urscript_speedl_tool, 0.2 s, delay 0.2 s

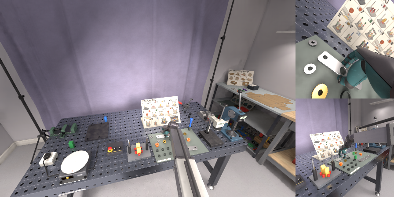R 166 847 843, 0 100 -1, -24 1 97, 33, tips 15 22 122, 24 70 123, 6 70 123, -8 30 72, -17 30 63. Base. Camera 1720, 0 47 88, 100 0 0

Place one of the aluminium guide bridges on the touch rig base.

speedl(in_tool([0.008, 0.000, -0.051, 0.00, 0.00, 0.00]), a=5)
rq_move(205)
set_thumb([0.000, 0.000, 0.000])
set_index([0.000, 0.000, 0.000])
set_middle([0.000, 0.000, 0.000])
set_ring([0.001, -0.003, -0.011])
set_little([-0.003, 0.001, -0.008])
set_base([0.000, 0.000, 0.00])
